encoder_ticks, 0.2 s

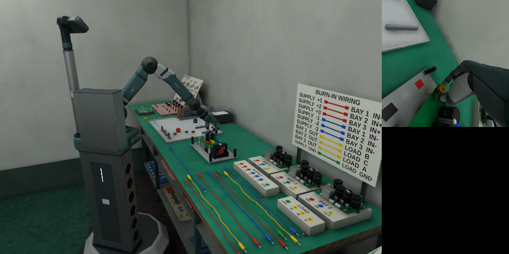R joints 61 32 109 0 -23, 341 -510 878, -17 -17 -97, 73 -68 0, 12, tips 15 28 125, 15 65 126, 6 44 74. Torso joints 581. Base. Camera -1328 -917 1527, 90 30 -33, 31 -95 -3
2745,2409,3286,2053,1788,12,15,28,125,15,65,126,6,44,74,581,0,0,2048

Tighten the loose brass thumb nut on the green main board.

2745,2409,3287,2053,1788,0,16,42,120,17,53,122,6,44,71,581,0,0,2048
